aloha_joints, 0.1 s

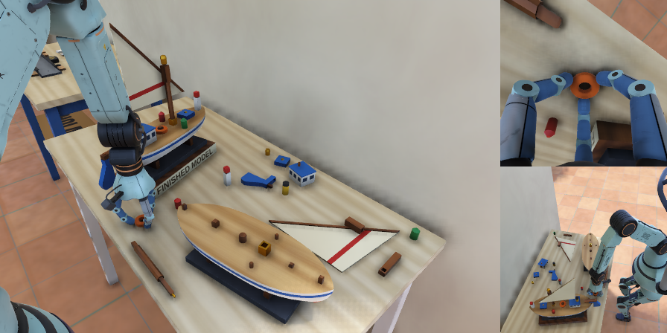R joints -37 37 121 -16 17 -37, 302 256 16, 0 0 -100, 0 100 0, 36, tips 0 -24 147, 24 13 147, -23 14 147. Torso joints 278. Base. Camera 97 -416 614, 53 63 -57, 76 -65 -1
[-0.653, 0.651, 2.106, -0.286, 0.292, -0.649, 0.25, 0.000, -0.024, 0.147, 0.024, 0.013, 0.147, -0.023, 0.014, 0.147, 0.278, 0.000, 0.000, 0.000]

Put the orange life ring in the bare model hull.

[-0.653, 0.652, 2.106, -0.286, 0.292, -0.648, 0.14, 0.000, -0.016, 0.143, 0.013, 0.008, 0.142, -0.013, 0.007, 0.142, 0.278, 0.000, 0.000, 0.000]
